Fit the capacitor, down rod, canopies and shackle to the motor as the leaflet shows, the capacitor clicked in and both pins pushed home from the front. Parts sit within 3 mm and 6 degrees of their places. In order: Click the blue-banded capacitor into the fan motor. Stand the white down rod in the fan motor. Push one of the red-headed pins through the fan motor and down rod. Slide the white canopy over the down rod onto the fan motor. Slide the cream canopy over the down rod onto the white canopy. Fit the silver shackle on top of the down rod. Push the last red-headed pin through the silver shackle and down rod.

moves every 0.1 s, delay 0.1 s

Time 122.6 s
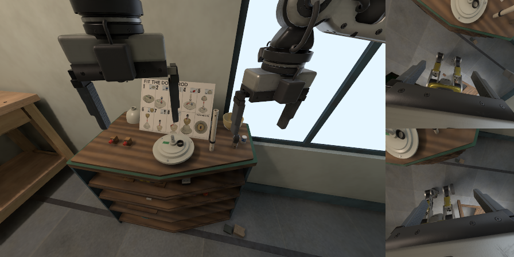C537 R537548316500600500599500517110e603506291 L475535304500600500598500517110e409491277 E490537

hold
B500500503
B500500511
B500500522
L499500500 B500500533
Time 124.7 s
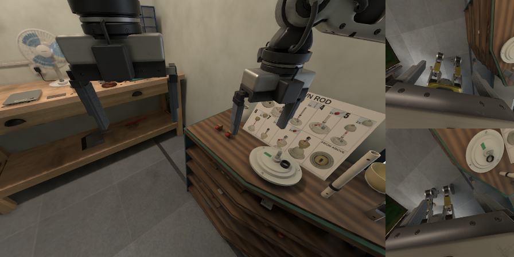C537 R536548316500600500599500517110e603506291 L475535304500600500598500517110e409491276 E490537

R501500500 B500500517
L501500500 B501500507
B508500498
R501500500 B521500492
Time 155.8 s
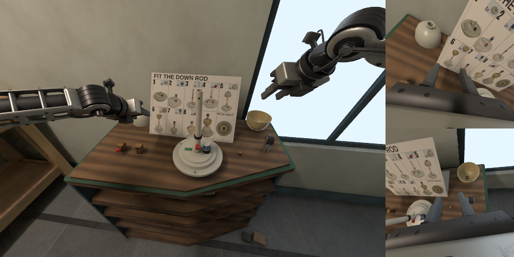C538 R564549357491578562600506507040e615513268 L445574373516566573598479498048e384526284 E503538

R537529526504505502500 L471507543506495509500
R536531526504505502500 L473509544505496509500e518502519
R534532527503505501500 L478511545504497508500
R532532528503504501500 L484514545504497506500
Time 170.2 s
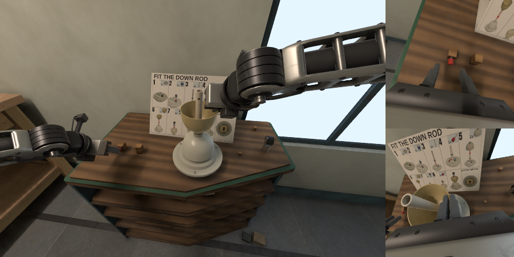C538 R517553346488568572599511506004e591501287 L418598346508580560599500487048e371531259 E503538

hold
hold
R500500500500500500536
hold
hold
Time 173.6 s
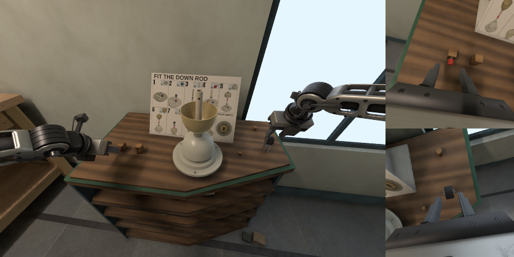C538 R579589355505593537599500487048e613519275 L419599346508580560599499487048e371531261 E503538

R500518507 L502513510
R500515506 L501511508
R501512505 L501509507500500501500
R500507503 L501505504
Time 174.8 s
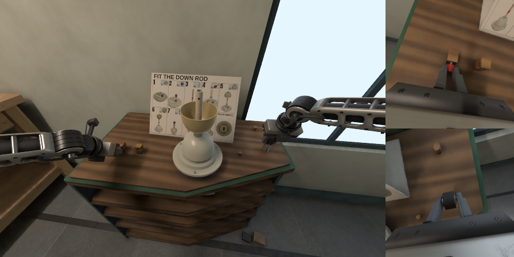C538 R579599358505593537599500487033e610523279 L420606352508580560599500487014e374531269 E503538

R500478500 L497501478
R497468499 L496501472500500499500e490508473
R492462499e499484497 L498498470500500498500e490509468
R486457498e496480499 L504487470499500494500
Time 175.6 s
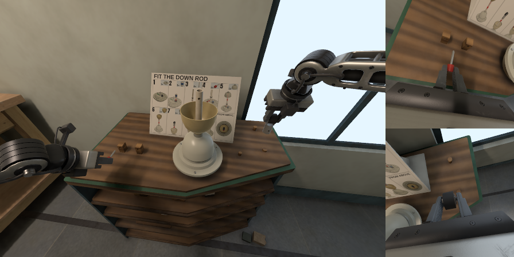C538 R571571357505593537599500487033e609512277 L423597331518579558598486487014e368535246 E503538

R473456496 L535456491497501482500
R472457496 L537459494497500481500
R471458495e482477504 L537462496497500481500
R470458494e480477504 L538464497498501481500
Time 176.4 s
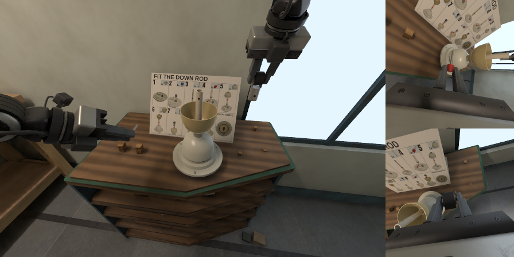C538 R543531352505593537599500488033e593494281 L458560325562560551573433491014e369532249 E503538

R462465493e468482504 L546472500498500481500
R460468493e466483504 L549474501498500481500
R458472493e464485503 L551477502498500482500
R456479492e463488503 L553481502498500483500
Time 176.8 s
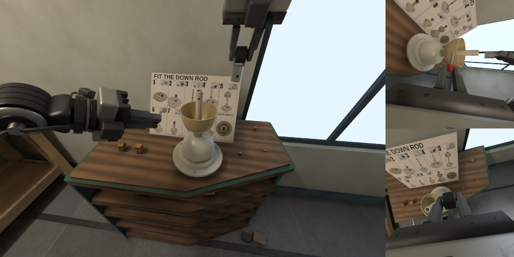C538 R526516349505593537599500488033e579486283 L479548325576542549551414494014e372527262 E503538

R454488491e463492503 L552485501498501485500
R458502493500499500500e470497504 L543489501498501488500
R466514494e479501505 L531493502499499492500
R480520496 L517496501500499496500
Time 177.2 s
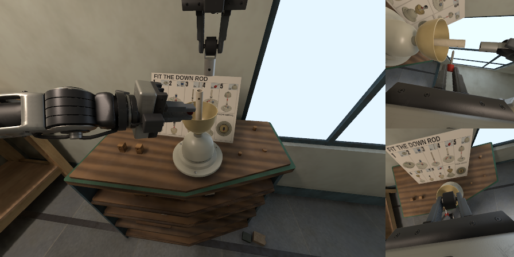C538 R507514346505593537599499489033e563482285 L500542325584528547533406496014e382527282 E503538

R492520498 L505499500500500498500
R498512500
L499500501
R500500500
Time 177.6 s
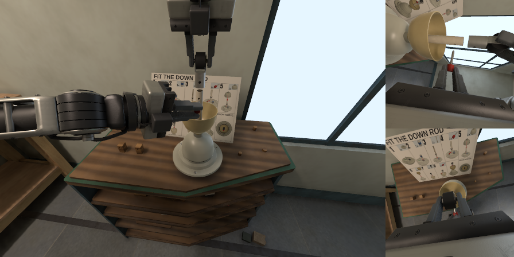C538 R503520345504593537599500489033e561483287 L502542326584525547531405496014e385530286 E503538

hold
hold
R501502499501500502500
R501504499501500503500
R502504499501500504500
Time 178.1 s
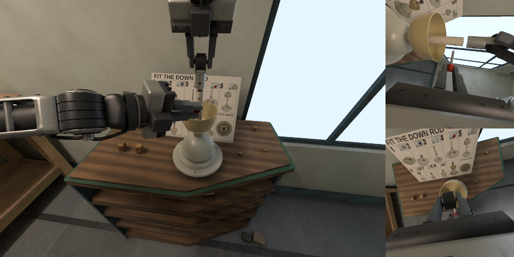C538 R504521345503593538599501489033e562483287 L502542326584525547531405496014e385530286 E503538

R501504499501500503500
R500504499
R500505500500500501500
R500506500
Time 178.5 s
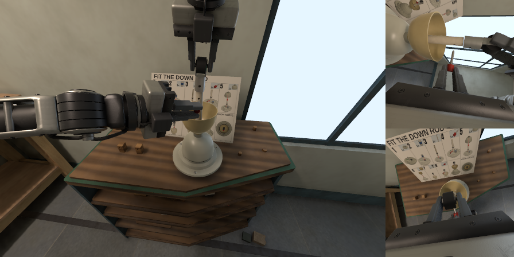C538 R504523344500592539599505489033e565484287 L502542326584526547531405496014e385530286 E503538

R499505500
R498504500
R498505500
R499505500
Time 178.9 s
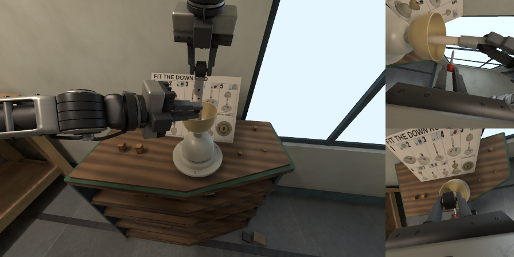C538 R503525344499592539599506489033e566485287 L502542326584526547531405496014e385530286 E503538

R500504500
R500504500500499498500
R500505500500500497500
R500506500500500497500
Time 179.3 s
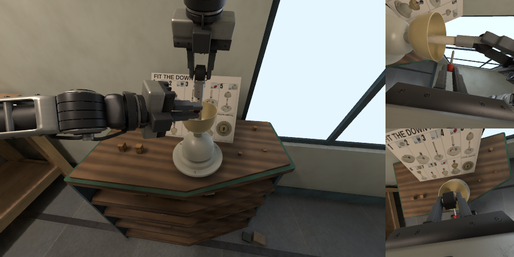C538 R503528344501592539599504490033e566486288 L502542326584526547531405496014e385530286 E503538

R500506500500500497500
R500505500
R500504500
R500504500
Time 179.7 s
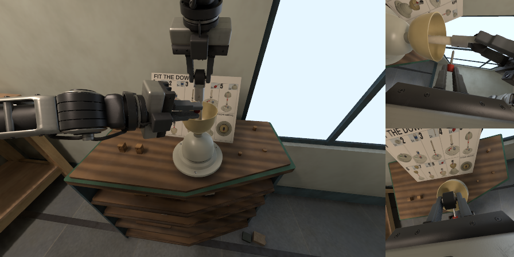C538 R503530344504592539599500489033e564486288 L502542326584526547531405496014e385530286 E503538

R500504500
R500505500
R500504500
R500502500
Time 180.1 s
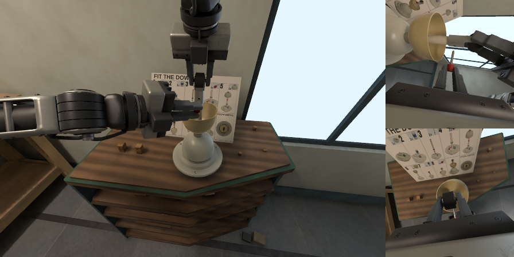C538 R503532345504592539599501489033e564487289 L502542326584526547531405496014e385530286 E503538

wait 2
L500501501
L500501503500499501500
L501501505
L501500505501499500500
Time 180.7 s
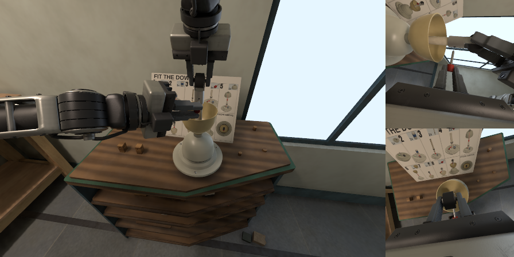C538 R503532345504592539599501489033e565487289 L502542326584526548531405497014e385530286 E503538

L500500505501499500500
L500500505
L501500505
L501500505
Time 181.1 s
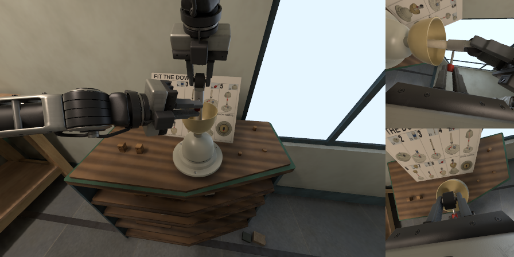C538 R503532345504592539599501489033e565487289 L502542329583526549532405496014e386530287 E503538

L501500505
L501500505
L500500506
R500502500499500500500 L500501507
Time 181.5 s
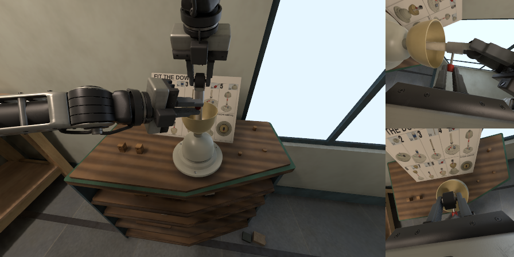C538 R503532345504592539599500489033e565487289 L503542331584526549532405496014e387530288 E503538

L500501508
L500501509
L500501509
L500501509
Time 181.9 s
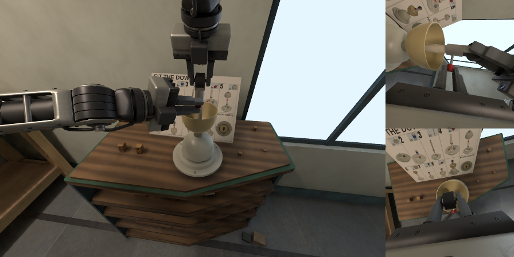C538 R503532345504592539599501489033e565487289 L503542333584526548531405496014e387529288 E503538

L500501509
R499502498 L500501509
L500501509
L500501509
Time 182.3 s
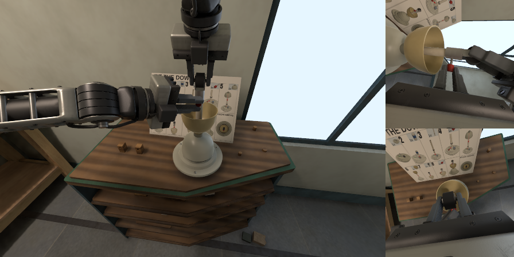C538 R503532345504592539599501489033e564487289 L503542335584526548531405496014e388529289 E503538

L500501509e502495502
L500501509
L500501509
L500501509
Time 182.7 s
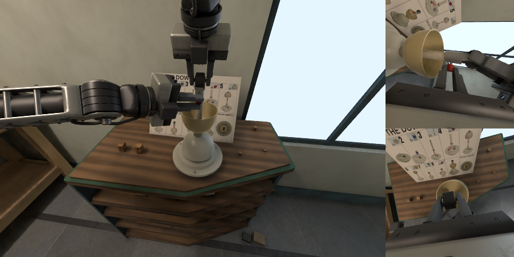C538 R503532345504592539599501489033e564487289 L504542337584526548531405496014e388527289 E503538

L500501508
hold
L500501504
L499501502
L499501500
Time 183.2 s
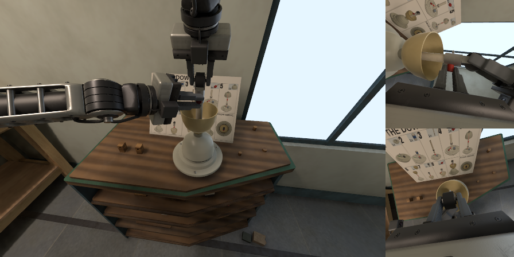C538 R504532345504592539599500489033e564487289 L504542338584526548532405496014e389527290 E503538

L499501499
hold
hold
hold
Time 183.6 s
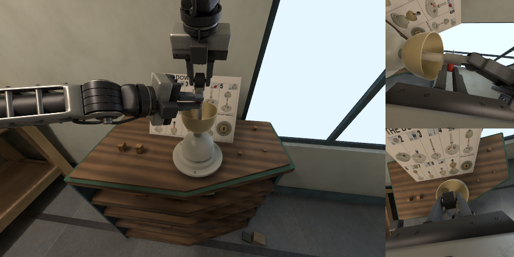C538 R503532345504592539599501489033e564487289 L504542338583526549531405496014e389527290 E503538

R500500500500500500500
hold
hold
hold
R500500500500500500519 L500501500499500500534
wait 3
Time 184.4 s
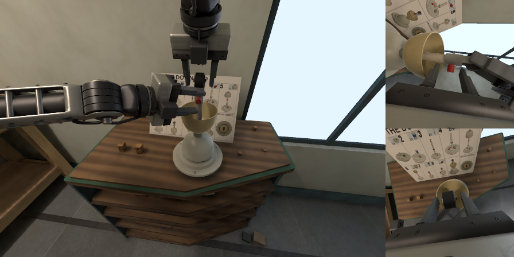C538 R503532344504592539599501489052e564487289 L503542338583526549531405497048e389527289 E503538

R500496499 L497498498
R499487494 L488496493
R499478489 L482493486
R498471487 L482489480
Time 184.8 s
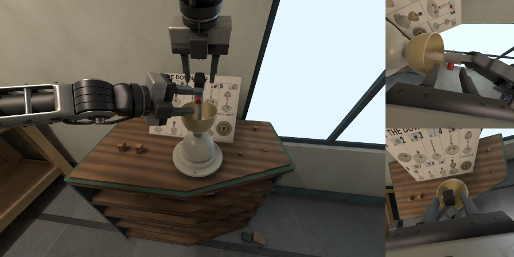C538 R503528343504592539599501489052e564486288 L500541336583526549532405497048e387526287 E503538

R499466486499500499500 L486486476
R498464484 L491484471
R498466485500500500500 L495483470
R498472488 L497485475
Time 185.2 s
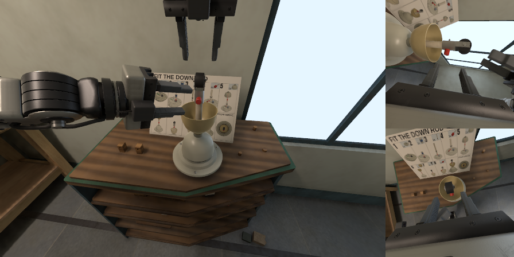C538 R502515337504592538599500489052e562480284 L495535326583526549531405497048e380524278 E503538

R499481492 L499490484
R500492497 L499496493
R500498500
hold
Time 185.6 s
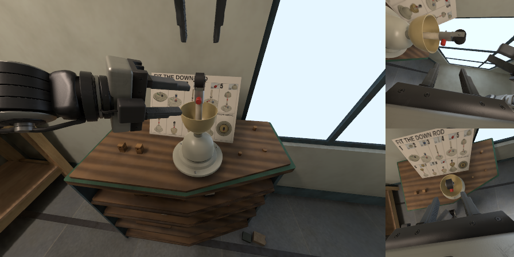C538 R502506333504592538599500489052e561478281 L494531318583526549532405497048e378522274 E503538

hold
hold
hold
hold
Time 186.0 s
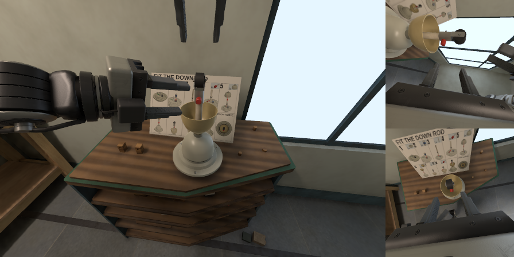C538 R502506333504592538599500489052e561478281 L494531318583526549531405497048e378522274 E503538

hold
hold
hold
hold
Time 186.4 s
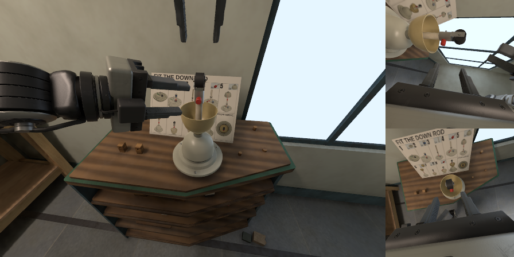C538 R502506333504592538599500489052e561478281 L494531318583526549531405497048e378522274 E503538

done
